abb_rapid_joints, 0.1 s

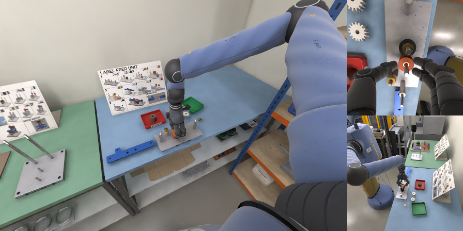R joints 108 41 -119 126 -69 2 -16, 609 -198 69, 0 0 -100, -99 -13 0, 38, tips 0 -31 177, 15 30 178, -15 29 178. Torso joints 705. Base. Camera 135 -32 674, 68 -22 -70, -32 -95 0
MoveAbsJ [108.3,41.0,-118.7,125.5,-68.9,1.6,-16.3], vmax, fine, tool0;
g_MoveTo 37.8;
Set_thumb [0.0,-30.9,176.6];
Set_index [15.2,29.9,178.2];
Set_middle [-15.2,29.0,178.0];
Set_torso [704.9];
Set_base [0.0,0.0,0.0];

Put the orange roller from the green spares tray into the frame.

MoveAbsJ [110.7,41.6,-117.2,126.3,-70.6,4.6,-15.8], vmax, fine, tool0;
g_MoveTo 52.1;
Set_thumb [0.0,-38.4,176.6];
Set_index [15.2,37.4,178.2];
Set_middle [-15.2,37.3,177.9];
